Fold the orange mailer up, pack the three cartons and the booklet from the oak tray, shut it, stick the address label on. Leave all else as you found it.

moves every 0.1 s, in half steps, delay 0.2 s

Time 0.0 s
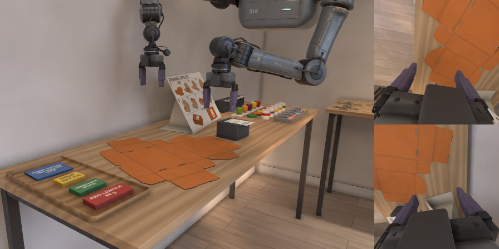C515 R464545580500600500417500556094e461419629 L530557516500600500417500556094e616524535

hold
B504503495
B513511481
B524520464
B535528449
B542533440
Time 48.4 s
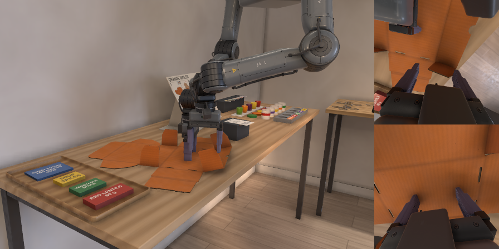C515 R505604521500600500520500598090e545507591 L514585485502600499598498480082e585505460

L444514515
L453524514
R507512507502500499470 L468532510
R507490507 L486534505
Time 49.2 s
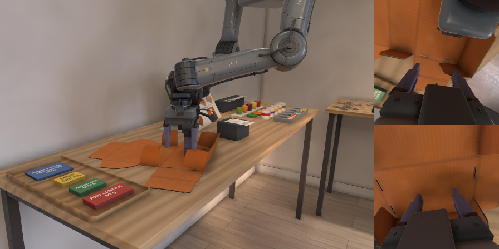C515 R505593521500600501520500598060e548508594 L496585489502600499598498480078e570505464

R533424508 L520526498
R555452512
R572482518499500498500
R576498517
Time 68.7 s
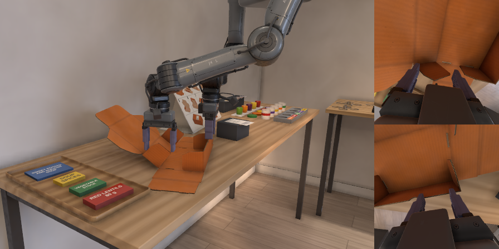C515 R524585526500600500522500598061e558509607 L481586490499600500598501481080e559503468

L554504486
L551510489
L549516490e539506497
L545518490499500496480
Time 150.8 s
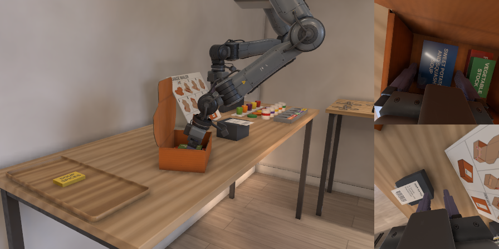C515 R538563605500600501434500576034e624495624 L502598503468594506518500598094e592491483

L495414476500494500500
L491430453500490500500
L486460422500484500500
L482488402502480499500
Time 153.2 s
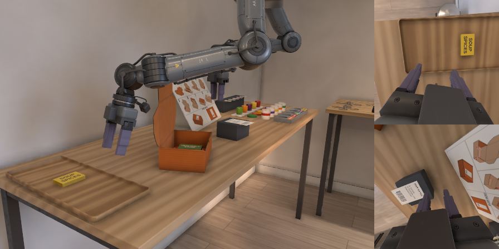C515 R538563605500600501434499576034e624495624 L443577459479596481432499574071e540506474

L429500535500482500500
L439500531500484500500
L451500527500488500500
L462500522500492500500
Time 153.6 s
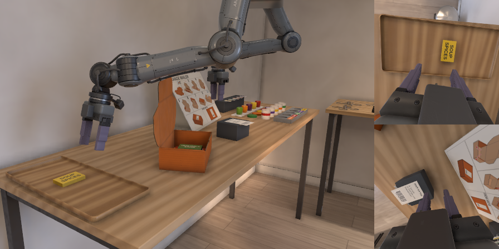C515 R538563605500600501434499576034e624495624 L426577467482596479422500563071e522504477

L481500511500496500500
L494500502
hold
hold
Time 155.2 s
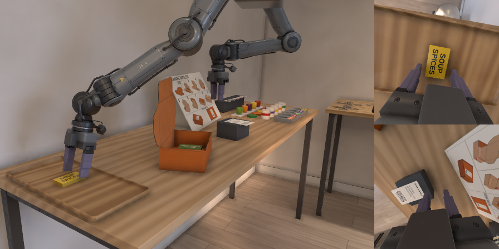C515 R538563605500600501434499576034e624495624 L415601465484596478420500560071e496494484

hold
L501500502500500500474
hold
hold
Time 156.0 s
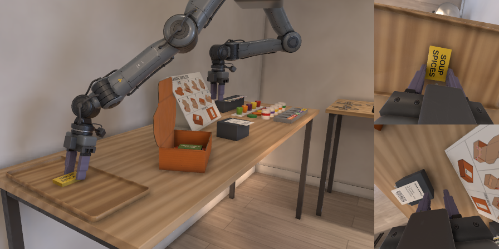C515 R538563605500600501434500576034e624495624 L415602465484596478420500560049e496494484

L500500500500500500496
L500496500
L500478500
L500456497e546522475
L500444497
L500444500
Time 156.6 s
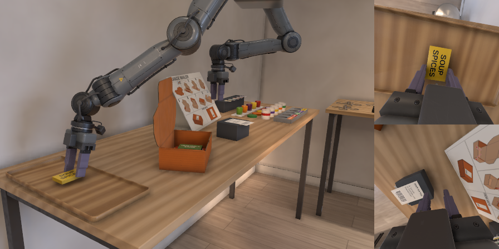C515 R538563605500600501434500576034e624495624 L415597465484596478420500560049e501497481

L500466500
hold
hold
hold
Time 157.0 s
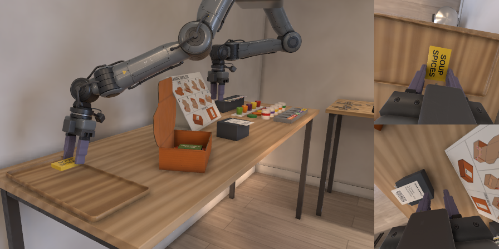C515 R538563605500600501434500576034e624495624 L415589465484596478420500560049e506499479

L508476497500506500500
L520454493500514500500
L549456480500520500500
L577470470500522500500
L594484463500522500500
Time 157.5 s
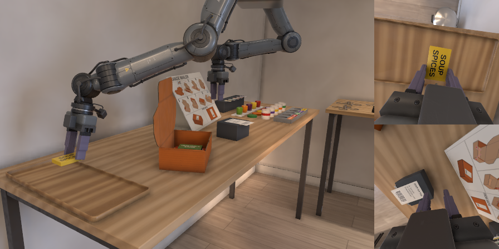C515 R538563605500600501434500576034e624495624 L420582463481596480425500567049e516502475

L597492461500522500500
L599496459500520500500e598504482
L599496459499520498500e594498485
L597496461500522500500e589494491
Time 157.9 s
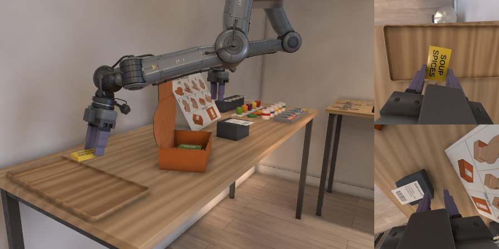C515 R538563605500600501434500576034e624495624 L438579456478596482436500577049e539505471

L597496461502522499500e587488495
L600496461500520500500
L597496461500520500500
L598498462500522500500
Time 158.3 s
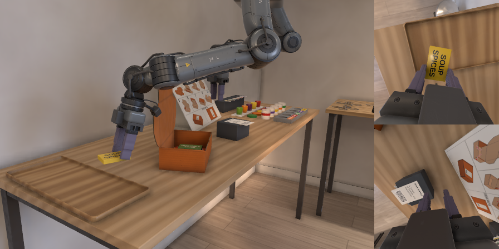C515 R538563605500600501434500576034e624495624 L462578446476596486451500587049e559502469

L596496466500522500500
L598496489502524499500
L593498520502528499500
L569500559500528500500
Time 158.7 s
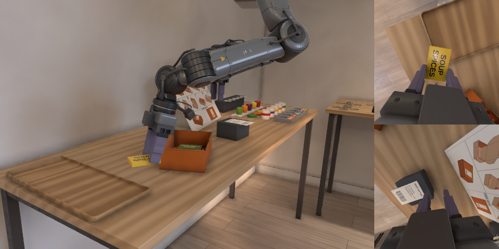C515 R538563605500600501434500576034e624495624 L481577440474596490464500593049e576495468

L544502589500524500500
L527502604500522500500
L521502605500522500500
L521502605500522500500
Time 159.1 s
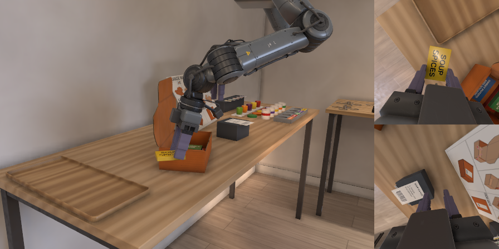C515 R538563605500600501434500576034e624495624 L495577454473596496483500599049e590490472

L521502605500520500500
L519502607500520500500
L519504607500522500500
L520504604500522500500
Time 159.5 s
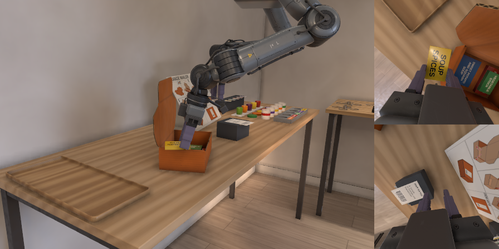C515 R538563605500600501434500576034e624495624 L500577481473596500502500600049e596486477

L519512597500520500500
L509534572501514502500
L501558546501508502500
L496566522
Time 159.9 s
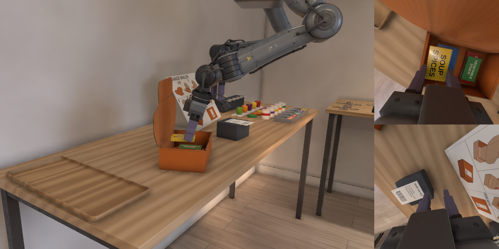C515 R538563605500600501434500576034e624495624 L504580500473596504515500599049e596486478

L495562506
L494550499
L496540498
L499532498
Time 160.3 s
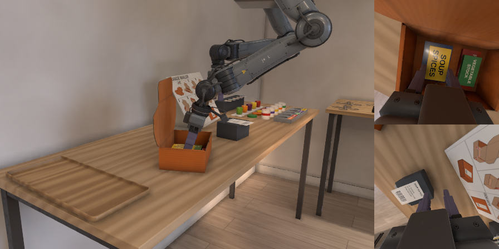C515 R538563605500600501434499576034e624495624 L503594504473596505517500598049e590492480

L500524500499500498514
L500512500
L500504500500500500500
hold
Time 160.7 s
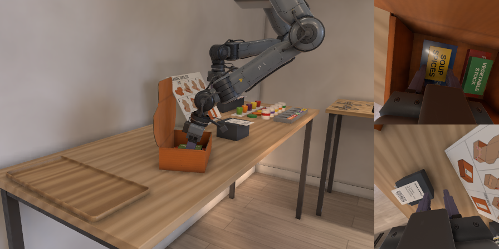C515 R538563605500600501434499576034e624495624 L502600504473596505517500598049e587494480

L500500500
hold
hold
hold
L500474500
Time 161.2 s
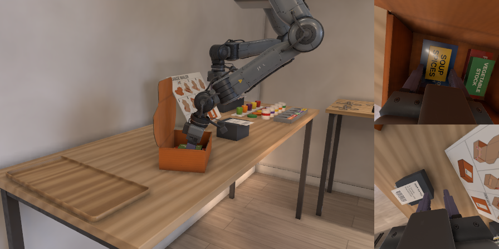C515 R538563605500600501434500576034e624495624 L502600504473596505517500598063e587494480

L500446500
L505430497500504500500
L507426495497508500500
L508440494494518499500
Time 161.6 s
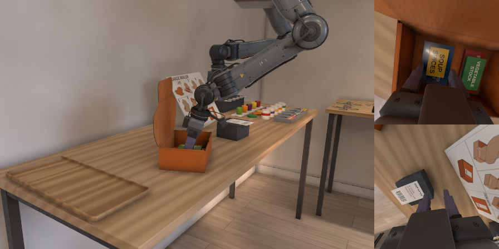C515 R538563605500600501434500576034e624495624 L503588503473596505519500598063e592490479

L507460495493530497500
L508468494492534496500
L508468494492534496500
L511470495492534496500
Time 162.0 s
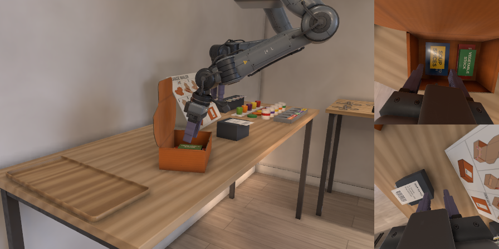C515 R538563605500600501434500576034e624495624 L504579502476597505537504593063e594486471

L511470492490534497500
L511468492490534497500
L513468494492534496500
L510470493492534496500
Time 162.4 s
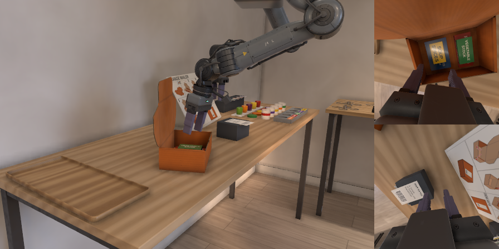C515 R538563605500600501434500576034e624495624 L507572500480598504562509578063e593482462

L510472493492530496500
L507482495495518496500
hold
hold
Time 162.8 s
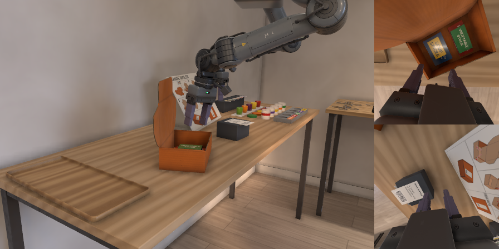C515 R538563605500600501434500576034e624495624 L509567499483599503575511565063e592480458

L500500500500500500500
hold
R500490500e500490500 L500490500e499488496
R500474500e500474500 L500474500e499472496
R500460500e502462499 L500460500e500460497
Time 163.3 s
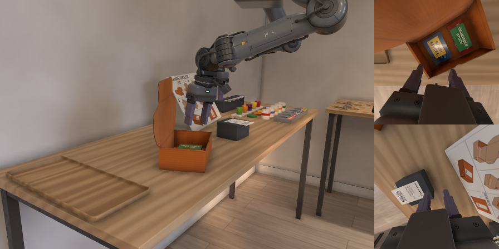C515 R538562605500600501434499576034e624494624 L509566499483599503576511565063e592479457

R500456500e500458497 L500456500e502458499
R500460500e498460501 L500462500e500458500
R500474500e498470504 L500474500e499468498
R500490500e500488503 Le499486498
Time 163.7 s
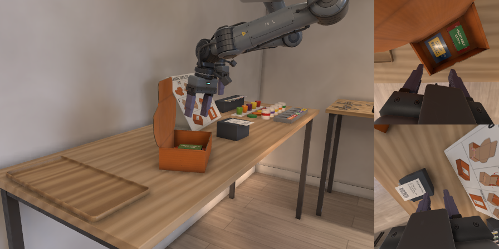C515 R538553605500600501435500576034e624485624 L509557499483599503576511565063e592470457

hold
hold
hold
hold
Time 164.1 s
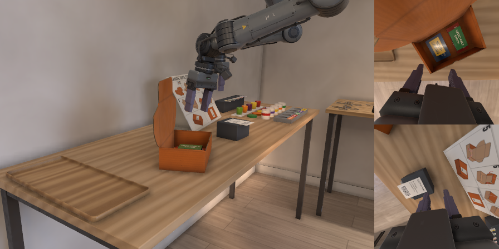C515 R538552605500600501434500576034e624484624 L509556499483599503576511565063e591469457

B499500502
B493502514
R500500500 B484505531
B477508545
B476509548
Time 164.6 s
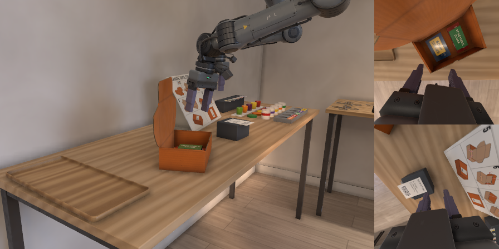C515 R538552603500600501432499574034e623484624 L512555497483599503574511567063e598469456

B480507540
B489504523
B495503512
B492505520
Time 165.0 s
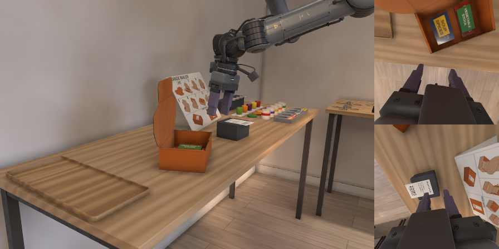C515 R541552592500600501423500564034e622484625 L529556484483599500565511576063e617469455

B485509536
B479511547
B479512547
B485509536
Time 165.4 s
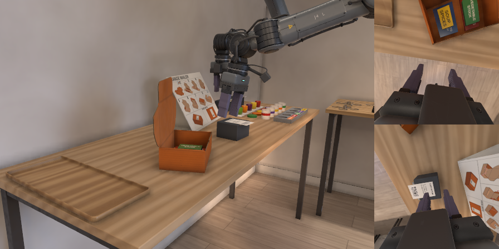C515 R542552584500600501417500556034e620484625 L540555475483599499557511582063e631469455

B493505518
B495504513
B490507525
B483512541
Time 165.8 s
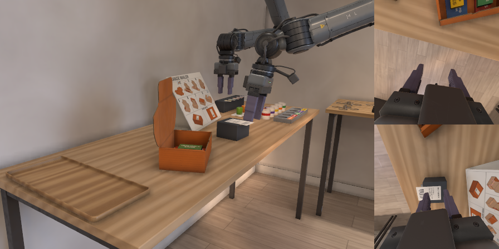C515 R543552578500600501413499550034e618484624 L550555469483599497550511586063e642469456

B480516548
B482515544
B488510530
B495504512
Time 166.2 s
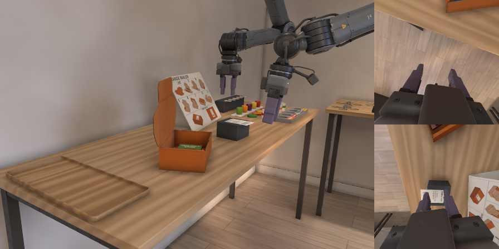C515 R547552566500600501408500538034e615484622 L568555458484599495539511592063e661469458

hold
hold
hold
hold
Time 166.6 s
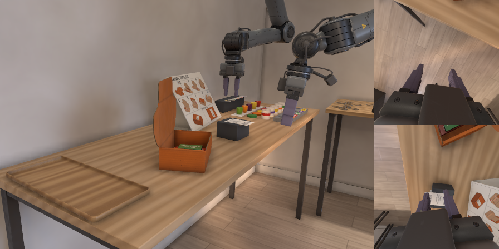C515 R548552564500600501407499536034e614484621 L571555457484599495537511592063e664469459

hold
Le500502510
Le502504538
Le502508565
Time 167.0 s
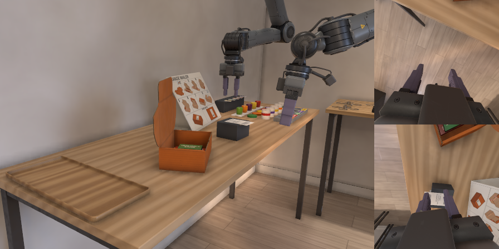C515 R548552564500600501407500536034e614484621 L571555457484599495537511592063e664469460

Le499508574
Le494506575
Le490504573
Le487504568
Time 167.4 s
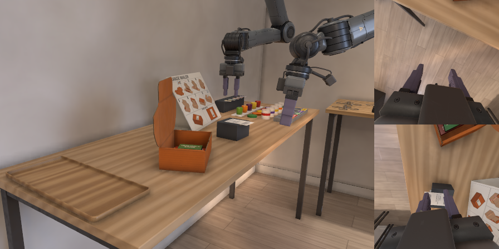C515 R548552564500600501407500536034e614484621 L571555458484599495537511592063e663470475

Le483504566
R497500500500500500540 L497498500500500500460e481504560
R479504505500498503540 L481492511499508498460e486510515
R458510510502494506540 L461486521497518500460e493518459
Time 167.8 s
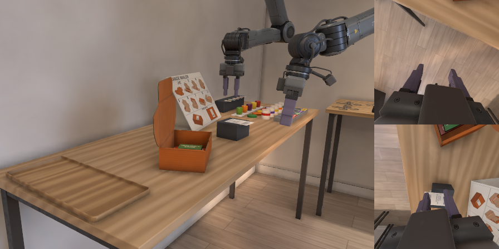C515 R547552565500600501407499536034e614484621 L571555458484599495537510592063e660471490

R436516513503490510540 L438478530497526500500
R421518517504488512540 L425474539497532500500
R413520520505488514540 L416472545497534500460
R413520520502488513527 L416472545498534497460
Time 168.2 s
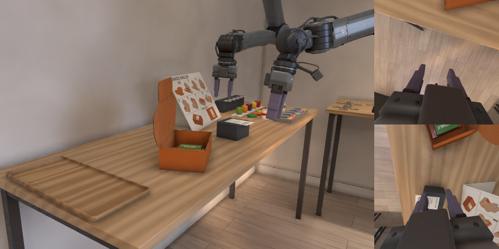C515 R533555568492600503405491529067e606487622 L556550465484599496556512582033e656478475

R421518519502488513500 L415470546498536497500
R430514515503490510500 L415470546498536497500
R440512513504492509500 L415470546497536500500
R451512510501492509500 L415470546497536500500
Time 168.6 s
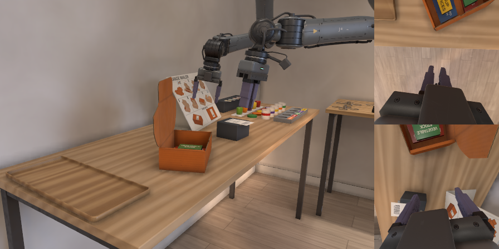C515 R518559571483599504404483521087e592489626 L540545474485599498574513566002e638489464

R471508508 L416472547498536497500
L416472547498536497500
R502500499 L418470543499536498500
L416470545497536500500
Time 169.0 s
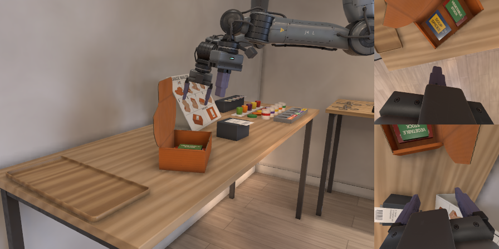C515 R511561573480598503404479518087e586489629 L521538484486599499589513543000e617496468

L415470546496536498500
L415470543496536498500
L418470543499534498500
L420472542499534498500
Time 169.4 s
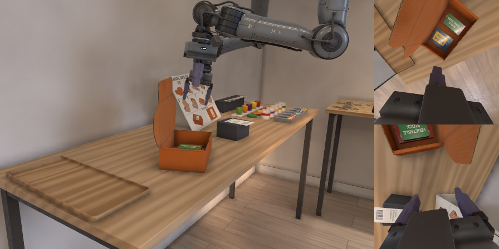C515 R511561573479598503404479518087e587489629 L500531495488599501598512513000e596498475

L424474542497532500500
L431476537497530500500
L443478530497526500500
L454482525497520500500e450482506
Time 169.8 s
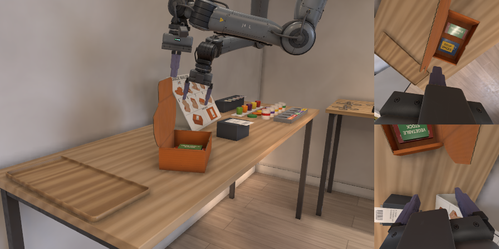C515 R511561573479598503404479518087e587489629 L484525503489599502599511489000e577494482

L473490514500510500500e471490501
L491498504500504500500
hold
L502500499
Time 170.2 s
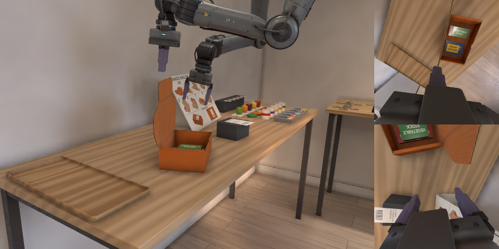C515 R511561573480598503404479518087e587489629 L480523506490599502598510482000e569491483

L500502497
L499512498
L497522500500498500500
L497524500
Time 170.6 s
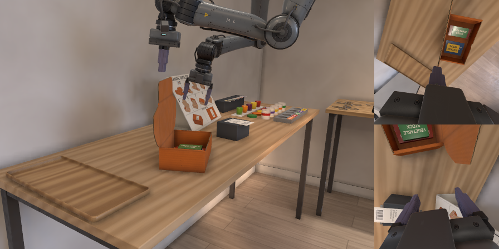C515 R511561573480598503404479518087e587489629 L479524506490599502598510482000e570491483

L497522500
L499520498
L500516500
L501512502
